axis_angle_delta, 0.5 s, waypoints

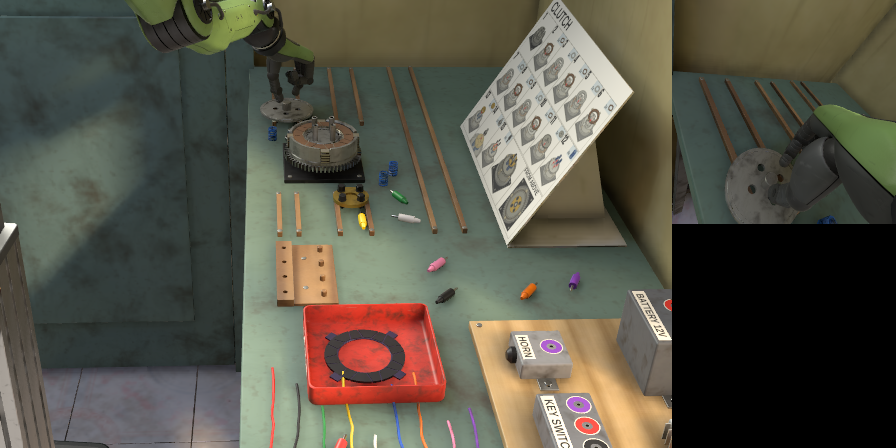R 554 -445 50, 9 2 -100, 71 -71 5, 13, tips 15 27 125, 15 66 125, 6 44 74, -10 40 66. Base. Camera -1152 -595 814, 85 2 -53, 5 -100 3

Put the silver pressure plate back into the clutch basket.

position: 0.3 0.1 -2.2; rotation: 0.56 -0.31 0.77 1.0; gripper: 1.3; thumb: 0.1 0.1 -0.1; index: 0.0 0.0 0.0; middle: 0.0 0.0 0.0; ring: 0.0 0.0 0.0
base: 0.0 0.0 0.0
